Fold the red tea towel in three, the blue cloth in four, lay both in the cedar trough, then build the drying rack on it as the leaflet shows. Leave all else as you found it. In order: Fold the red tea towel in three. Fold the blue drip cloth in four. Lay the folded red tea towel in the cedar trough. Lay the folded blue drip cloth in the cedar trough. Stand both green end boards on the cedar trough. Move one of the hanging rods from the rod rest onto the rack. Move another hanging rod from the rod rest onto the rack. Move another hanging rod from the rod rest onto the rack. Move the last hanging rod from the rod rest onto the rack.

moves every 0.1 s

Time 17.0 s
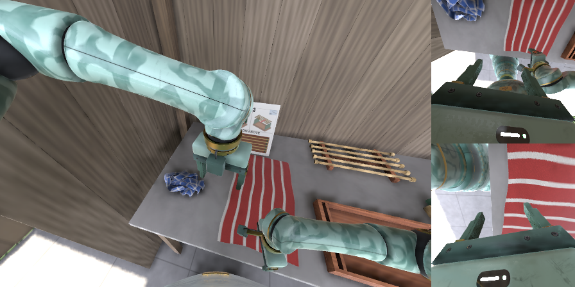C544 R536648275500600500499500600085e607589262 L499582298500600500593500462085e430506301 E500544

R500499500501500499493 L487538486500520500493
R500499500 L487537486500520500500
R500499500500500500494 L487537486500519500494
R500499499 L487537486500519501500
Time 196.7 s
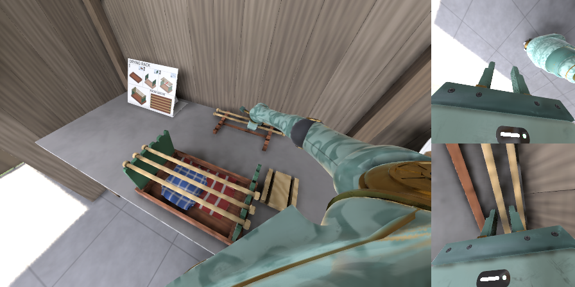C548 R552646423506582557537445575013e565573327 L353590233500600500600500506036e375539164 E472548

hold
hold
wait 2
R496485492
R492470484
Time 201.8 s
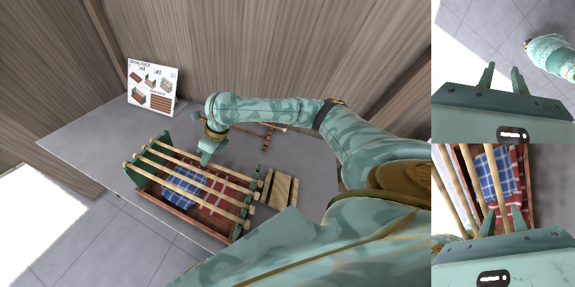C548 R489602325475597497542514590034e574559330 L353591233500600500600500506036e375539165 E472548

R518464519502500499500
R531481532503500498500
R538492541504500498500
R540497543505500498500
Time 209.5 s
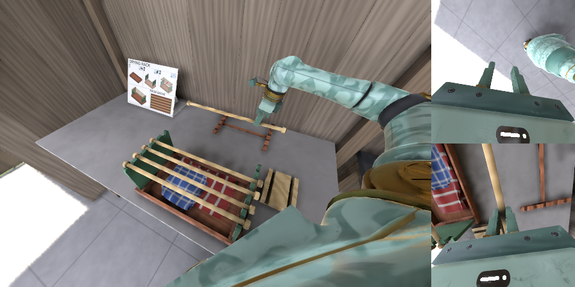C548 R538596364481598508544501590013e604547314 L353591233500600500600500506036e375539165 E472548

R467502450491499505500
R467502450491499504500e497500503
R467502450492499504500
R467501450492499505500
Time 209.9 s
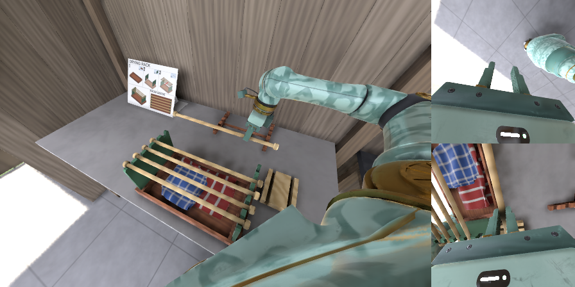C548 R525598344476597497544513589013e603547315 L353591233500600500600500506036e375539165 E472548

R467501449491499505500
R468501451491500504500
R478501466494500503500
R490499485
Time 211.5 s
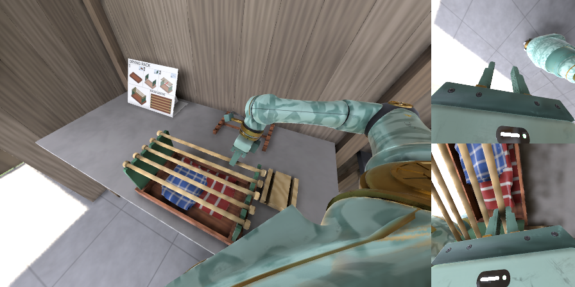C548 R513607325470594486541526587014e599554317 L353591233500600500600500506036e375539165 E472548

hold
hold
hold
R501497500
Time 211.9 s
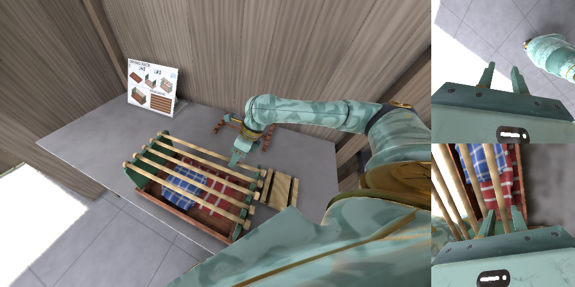C548 R512607325470594486541526587034e599554317 L353591233500600500600500506036e375539165 E472548

R502480501
R505459502
R518456507
R535465514
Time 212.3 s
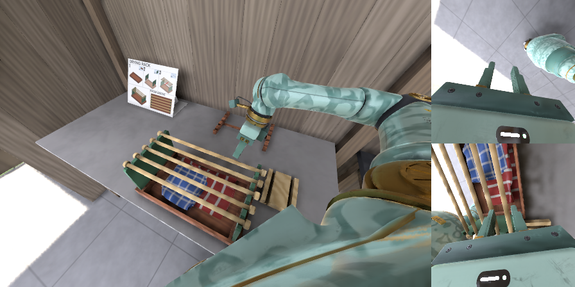C548 R518594327470594487541526587034e602548316 L353591233500600500600500506036e375539165 E472548

R547474518
R551477520
R551478520
R551479519
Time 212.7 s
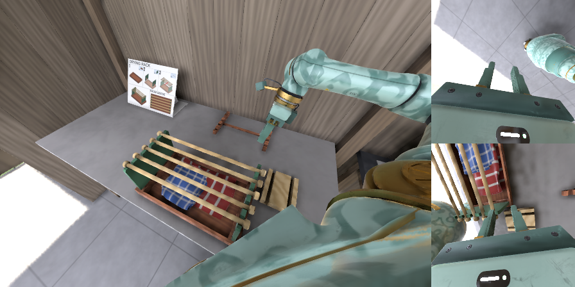C548 R538584335470594486541526587034e614538305 L353591233500600500600500506036e375539165 E472548

R551479519
R551480519
R536486514
R516493506
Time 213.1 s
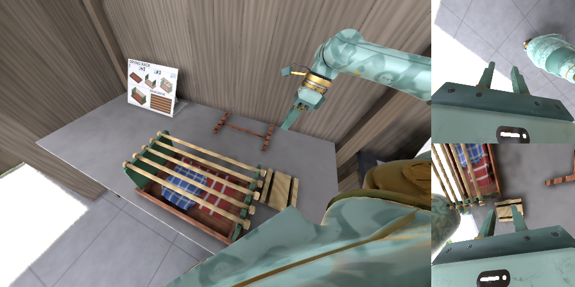C548 R554578341470594486541526587034e619532296 L353591233500600500600500506036e374539165 E472548

hold
hold
R500500500500500500500
hold
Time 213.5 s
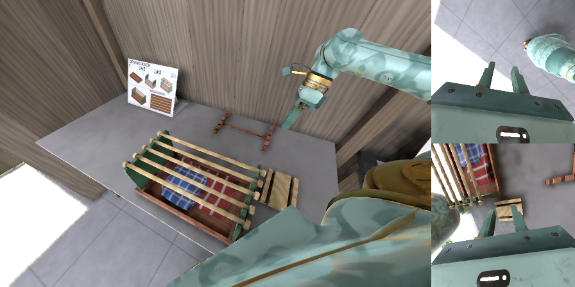C548 R555578341470594486541526587034e619532296 L353591233500600500600500506036e374539165 E472548

hold
hold
hold
hold
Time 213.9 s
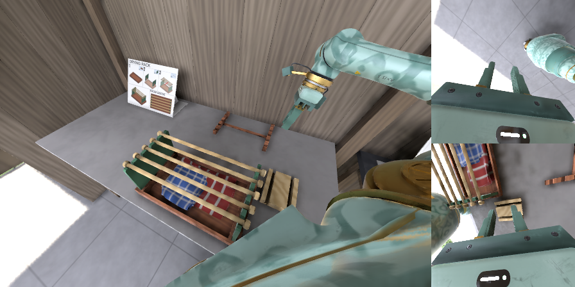C548 R555578341470594486541526587034e619532296 L353591233500600500600500506036e375539165 E472548

hold
hold
hold
hold
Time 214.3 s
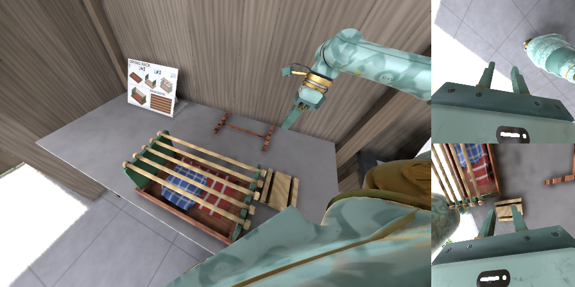C548 R555578341470594486541526587034e619532296 L353591233500600500600500506036e375539165 E472548

done
